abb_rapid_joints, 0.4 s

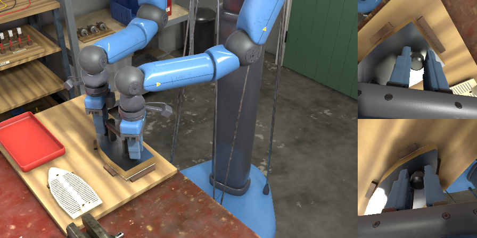R joints -6 -2 99 0 -97 -109, 423 -177 865, 0 0 -100, -90 -43 0, 24. L joints -32 15 79 0 -93 -32, 457 -23 864, 0 0 -100, 90 43 0, 23. Torso joints 785. Base. Camera 1129 570 1623, -67 -45 -59, -55 84 -1
T_ROB_R: MoveAbsJ [-6.4,-1.8,99.1,0.0,-97.2,-109.0], vmax, fine, tool0;
T_ROB_R: g_MoveTo 23.8;
T_ROB_L: MoveAbsJ [-32.3,14.6,78.6,0.1,-93.2,-32.3], vmax, fine, tool0;
T_ROB_L: g_MoveTo 23.0;
Set_torso [784.9];
Set_base [0.0,0.0,0.0];

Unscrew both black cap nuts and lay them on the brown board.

T_ROB_R: MoveAbsJ [-6.4,-2.5,99.8,0.0,-97.4,-79.3], vmax, fine, tool0;
T_ROB_R: g_MoveTo 38.0;
T_ROB_L: MoveAbsJ [-31.9,15.1,77.9,0.1,-93.2,-61.9], vmax, fine, tool0;
T_ROB_L: g_MoveTo 38.0;
Set_base [0.0,-0.1,0.0];
